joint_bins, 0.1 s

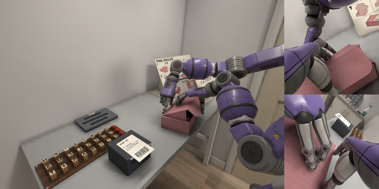R joints 81 6 -50 48 77 -76 -69, 570 28 73, 2 0 -100, -10 100 0, 63, tips 10 -6 124, 13 99 126, 6 44 71, -10 41 63. L joints 42 10 -48 117 -14 -89 52, 467 -11 95, 19 -7 -98, -98 -6 -19, 96, tips 16 18 121, 21 -106 124, 4 -106 125, -13 -107 122. Torso joints 461. Base. Camera 252 673 449, 56 -73 -39, -79 -61 1

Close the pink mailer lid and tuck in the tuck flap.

128 128 128 129 128 128 128 157 128 127 128 128 128 128 128 128 128 128 128 128 132 128 130 123 135 129 128 243 128 127 128 128 128 128 128 128 128 128 128 128 128 128 128 128
